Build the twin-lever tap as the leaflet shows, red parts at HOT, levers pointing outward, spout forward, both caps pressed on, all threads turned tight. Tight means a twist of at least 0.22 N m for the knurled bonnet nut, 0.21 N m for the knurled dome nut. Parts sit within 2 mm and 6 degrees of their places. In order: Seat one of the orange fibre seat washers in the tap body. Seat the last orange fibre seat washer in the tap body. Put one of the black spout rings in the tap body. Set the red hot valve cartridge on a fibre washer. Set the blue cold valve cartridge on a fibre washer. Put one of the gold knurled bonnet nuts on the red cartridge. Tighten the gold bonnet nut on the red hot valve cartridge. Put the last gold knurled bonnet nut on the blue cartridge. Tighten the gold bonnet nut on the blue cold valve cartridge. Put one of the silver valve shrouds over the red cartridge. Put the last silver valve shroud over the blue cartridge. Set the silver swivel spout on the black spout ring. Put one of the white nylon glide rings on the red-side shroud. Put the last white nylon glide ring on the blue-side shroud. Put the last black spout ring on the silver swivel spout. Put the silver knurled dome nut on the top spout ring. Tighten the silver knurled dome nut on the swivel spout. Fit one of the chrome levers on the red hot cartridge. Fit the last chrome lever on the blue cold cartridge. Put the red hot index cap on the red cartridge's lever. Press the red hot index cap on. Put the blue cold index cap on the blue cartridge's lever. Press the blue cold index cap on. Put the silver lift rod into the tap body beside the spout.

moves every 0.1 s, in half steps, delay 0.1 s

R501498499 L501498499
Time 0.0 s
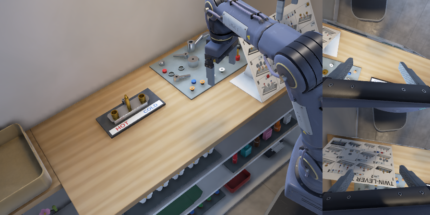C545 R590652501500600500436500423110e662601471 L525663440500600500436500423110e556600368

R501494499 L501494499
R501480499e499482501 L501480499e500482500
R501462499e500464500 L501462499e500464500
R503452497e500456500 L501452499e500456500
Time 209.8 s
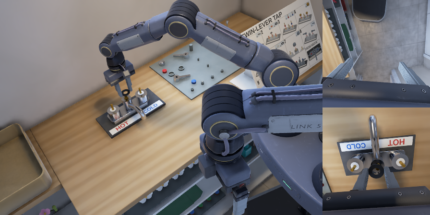C545 R432714484500600500419500441037e499623458 L512650332500600500536500407110e590587324

hold
hold
R503506500
R503514500
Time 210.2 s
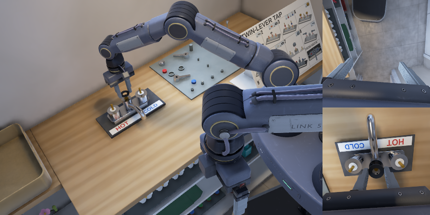C545 R432715484500600500419500441037e498623458 L512649332500600500536500407110e590587324

R503518500
R503518500
R501516499
R501514499
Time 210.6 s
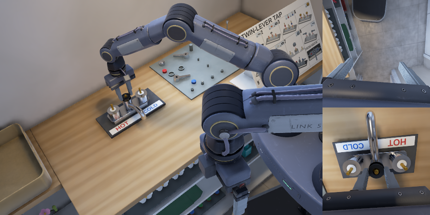C545 R432719484500600500419500441037e497625459 L512650332500600500536500407110e590587324

hold
hold
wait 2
R504500498501500501510
R504500498501500501509
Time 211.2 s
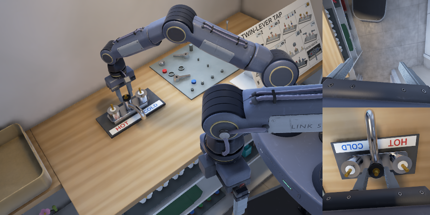C545 R432720484500600500419500441037e497625459 L512650332500600500536500407110e590587324

R503500500500500500500
hold
R501500499
hold
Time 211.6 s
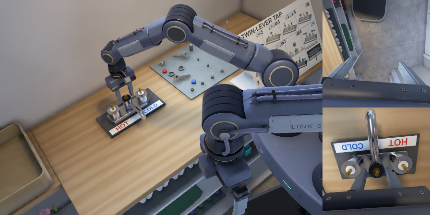C545 R432721484500600500419500441046e497626459 L512650332500600500536500407110e590587324

R501486499
R503470500
R502454510
R498444531
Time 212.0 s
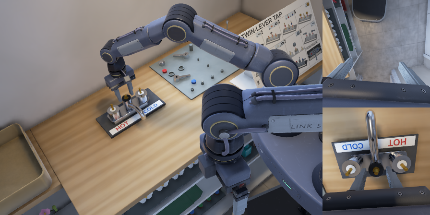C545 R432715485500600500419500441046e498624459 L512650332500600500536500407110e590587324

R502454559500498500500
R510478586
R521498603500496500500
R533508608
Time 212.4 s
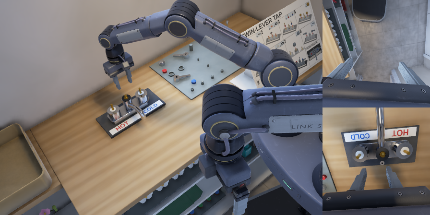C545 R433710502500600500420500440046e499626467 L512650332500600500536500407110e590587324

R540514601500498500500
R545518601500498500500
R550522596500496500500
R552522593
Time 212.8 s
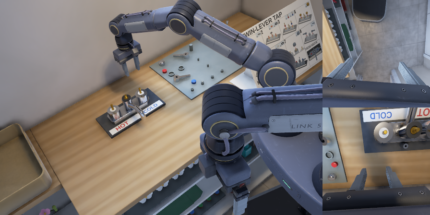C545 R441713521500600500421500438046e502631479 L512649332500600500536500407110e590587324

R556524592501498501500
R559526592501498501500
R559530586500496500500
R563534587
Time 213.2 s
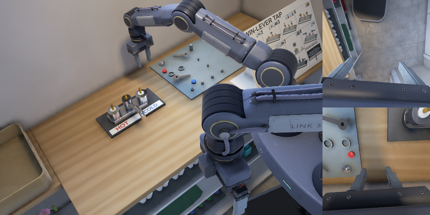C545 R453719541500600500423500437046e506637490 L512649332500600500536500407110e590587324

R557534576501498501500
R551534562501498501500
R541532547500498500500
R528530532
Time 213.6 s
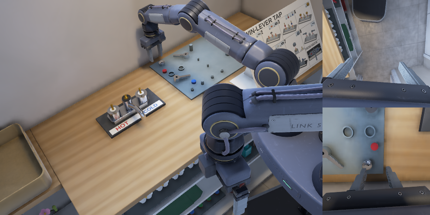C545 R464727557500600500424500435046e511645499 L512649332500600500536500407110e590587324

R516522515
hold
hold
hold
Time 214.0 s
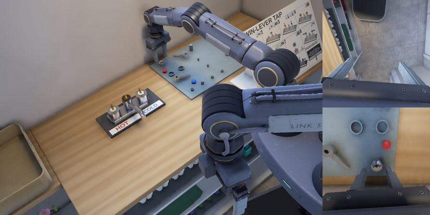C545 R467731560500600500424500435046e511648501 L512650332500600500536500407110e590587324

hold
R503514497
R503532494500498500500
R503538494
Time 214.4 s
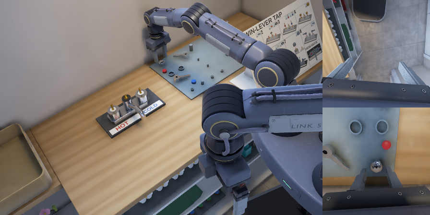C545 R467736560500600500425500434046e511649501 L512650332500600500536500407110e590587324

R503530497
R503518497
R501504499
hold
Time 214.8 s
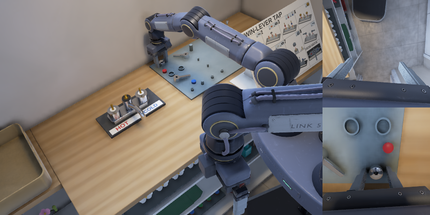C545 R467739559500600500425500434046e511652501 L512649332500600500536500407110e590587324

R503498500501500501476
hold
R501496499500500500500
hold
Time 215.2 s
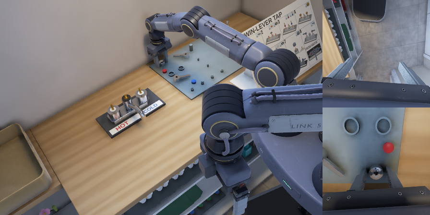C545 R467739559500600500425500434044e511652501 L512649332500600500536500407110e590587324

hold
hold
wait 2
R503482497500498500500
R503466494500496500500
